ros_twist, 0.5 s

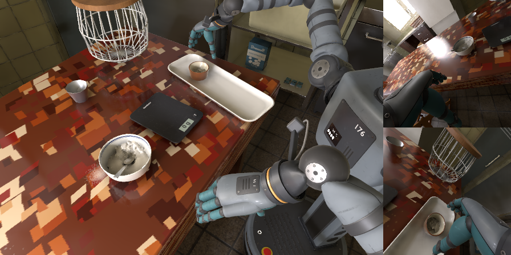R 346 -528 900, 0 0 -100, 59 -81 0, 96, tips 15 -11 123, 21 104 124, 4 104 125, -12 105 122, -28 103 103. L 429 111 942, 0 0 -100, -94 35 0, 96, tips 15 12 123, 21 -106 124, 4 -106 125, -13 -107 122, -28 -104 102. Camera 551 318 1443, -13 -65 -75, -98 19 0

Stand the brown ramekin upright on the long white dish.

finished: true
